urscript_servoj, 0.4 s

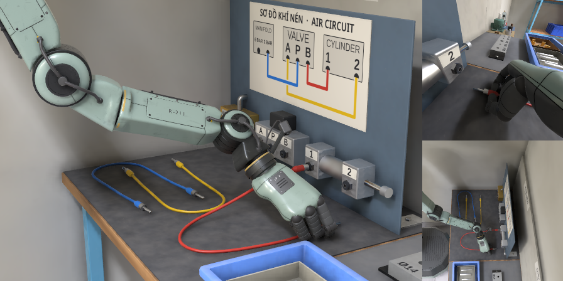R joints 13 17 56 -44 -48 110, 664 -232 -1, 47 -1 -88, -2 -100 0, 0, tips 22 41 128, 25 67 130, 8 53 79, -14 50 71. Torso joints 839. Base. Camera -61 -1203 556, 43 85 -29, 89 -46 -2
servoj([0.2270, 0.3035, 0.9818, -0.7623, -0.8370, 1.9284])
rq_move(255)
set_thumb([0.022, 0.041, 0.128])
set_index([0.025, 0.067, 0.130])
set_middle([0.008, 0.053, 0.079])
set_ring([-0.014, 0.050, 0.071])
set_torso([0.839])
set_base([0.000, 0.000, 0.0000])

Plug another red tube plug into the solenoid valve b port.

servoj([0.1482, 0.2385, 1.1965, -0.7138, -1.0143, 1.8711])
set_thumb([0.023, 0.051, 0.123])
set_index([0.027, 0.058, 0.126])
set_middle([0.008, 0.053, 0.076])
set_ring([-0.014, 0.051, 0.068])
set_base([0.000, 0.000, 0.0004])
